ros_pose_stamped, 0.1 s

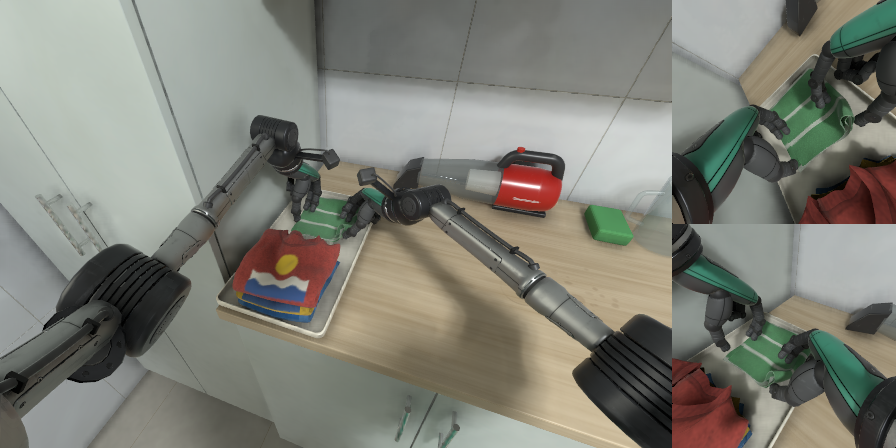R 635 86 919, -5 58 -81, 99 15 4, 42, tips 15 18 124, 23 75 125, 6 75 126, -10 40 66, -22 39 60. L 654 189 929, -19 10 -98, -95 24 21, 41, tips 15 -19 124, 24 -75 125, 6 -75 125, -10 -41 66, -22 -39 59. Base. Head 10 38. Camera 109 15 1383, 74 14 -66, 17 -98 -1
right_pose: {position: {x: 0.6352, y: 0.0863, z: 0.9190}, orientation: {x: -0.617, y: -0.726, z: -0.213, w: 0.218}}
right_gripper: {position: 0.0416}
right_thumb: {thumb_x: 0.0153, thumb_y: 0.0183, thumb_z: 0.1243}
right_index: {index_x: 0.0235, index_y: 0.0750, index_z: 0.1253}
right_middle: {middle_x: 0.0064, middle_y: 0.0748, middle_z: 0.1257}
right_ring: {ring_x: -0.0099, ring_y: 0.0401, ring_z: 0.0660}
right_little: {little_x: -0.0217, little_y: 0.0388, little_z: 0.0595}
left_pose: {position: {x: 0.6544, y: 0.1889, z: 0.9290}, orientation: {x: 0.610, y: -0.785, z: -0.098, w: 0.044}}
left_gripper: {position: 0.0414}
left_thumb: {thumb_x: 0.0148, thumb_y: -0.0186, thumb_z: 0.1244}
left_index: {index_x: 0.0238, index_y: -0.0750, index_z: 0.1254}
left_middle: {middle_x: 0.0065, middle_y: -0.0751, middle_z: 0.1255}
left_ring: {ring_x: -0.0097, ring_y: -0.0407, ring_z: 0.0655}
left_little: {little_x: -0.0215, little_y: -0.0391, little_z: 0.0592}
base: {forward: 0.0000, left: 0.0000, turn_left: 0.000}
head: {pan: 0.174, tilt: 0.663}

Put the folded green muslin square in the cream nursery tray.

right_pose: {position: {x: 0.6348, y: 0.0816, z: 0.9196}, orientation: {x: -0.617, y: -0.726, z: -0.213, w: 0.218}}
right_gripper: {position: 0.0415}
right_thumb: {thumb_x: 0.0154, thumb_y: 0.0178, thumb_z: 0.1243}
right_index: {index_x: 0.0234, index_y: 0.0751, index_z: 0.1253}
right_middle: {middle_x: 0.0064, middle_y: 0.0749, middle_z: 0.1257}
right_ring: {ring_x: -0.0099, ring_y: 0.0404, ring_z: 0.0659}
right_little: {little_x: -0.0214, little_y: 0.0393, little_z: 0.0594}
left_pose: {position: {x: 0.6549, y: 0.1880, z: 0.9301}, orientation: {x: 0.610, y: -0.785, z: -0.098, w: 0.044}}
left_gripper: {position: 0.0417}
left_thumb: {thumb_x: 0.0150, thumb_y: -0.0185, thumb_z: 0.1244}
left_index: {index_x: 0.0238, index_y: -0.0750, index_z: 0.1253}
left_middle: {middle_x: 0.0064, middle_y: -0.0752, middle_z: 0.1254}
left_ring: {ring_x: -0.0097, ring_y: -0.0408, ring_z: 0.0657}
left_little: {little_x: -0.0210, little_y: -0.0399, little_z: 0.0588}
base: {forward: 0.0002, left: 0.0001, turn_left: 0.000}
